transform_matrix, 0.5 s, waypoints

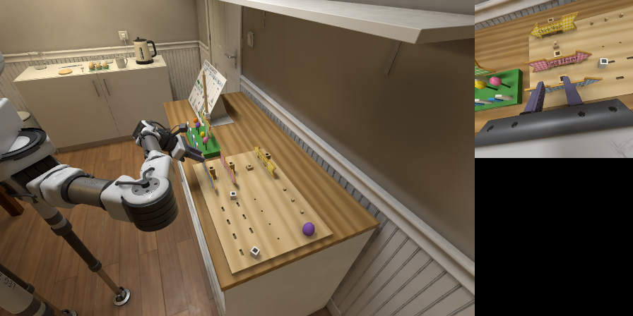R 683 126 954, 76 0 -65, 1 -100 0, 36. Base. Camera 561 -578 1498, 29 73 -62, 93 -37 1
matrix: 0.651 0.006 0.759 0.683 0.006 -1.000 0.003 0.126 0.759 0.003 -0.651 0.954; gripper: 0.036
base: 0.000 0.000 0.000

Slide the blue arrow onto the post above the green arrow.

matrix: 0.653 0.004 0.757 0.696 0.006 -1.000 0.000 0.104 0.757 0.005 -0.653 0.922
